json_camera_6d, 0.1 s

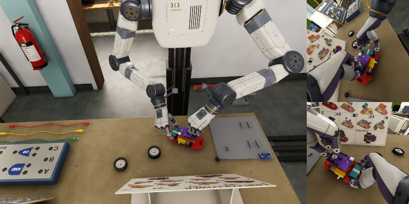R 102 146 912, 56 70 44, -28 66 -69, 33, tips 21 16 124, 16 83 125, 6 44 73, -10 40 65, -22 40 58. L 190 132 854, 9 71 70, 92 -33 21, 0, tips 9 -42 124, 24 -53 124, 6 -45 70, -10 -41 62, -22 -40 56. Base. Camera 771, -7 -71 -70
{"right": {"position": [0.102, 0.146, 0.912], "rotation": [0.778, -0.264, -0.571, -0.285, 0.662, -0.694], "gripper": 0.033, "thumb": [0.021, 0.016, 0.124], "index": [0.016, 0.083, 0.125], "middle": [0.006, 0.044, 0.073], "ring": [-0.010, 0.040, 0.065], "little": [-0.022, 0.040, 0.058]}, "left": {"position": [0.190, 0.132, 0.854], "rotation": [-0.373, -0.625, 0.685, 0.923, -0.326, 0.206], "gripper": 0.000, "thumb": [0.009, -0.042, 0.124], "index": [0.024, -0.053, 0.124], "middle": [0.006, -0.045, 0.070], "ring": [-0.010, -0.041, 0.062], "little": [-0.022, -0.040, 0.056]}, "base": [0.000, 0.000, 0.000]}

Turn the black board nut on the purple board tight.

{"right": {"position": [0.102, 0.151, 0.921], "rotation": [0.783, -0.252, -0.569, -0.278, 0.676, -0.682], "gripper": 0.032, "thumb": [0.015, 0.015, 0.124], "index": [0.015, 0.079, 0.125], "middle": [0.006, 0.044, 0.072], "ring": [-0.010, 0.040, 0.065], "little": [-0.021, 0.040, 0.058]}, "left": {"position": [0.190, 0.134, 0.853], "rotation": [-0.374, -0.626, 0.684, 0.923, -0.326, 0.205], "gripper": 0.002, "thumb": [0.001, -0.035, 0.124], "index": [0.028, -0.061, 0.125], "middle": [0.006, -0.045, 0.070], "ring": [-0.010, -0.041, 0.061], "little": [-0.021, -0.041, 0.056]}, "base": [0.000, 0.000, 0.000]}
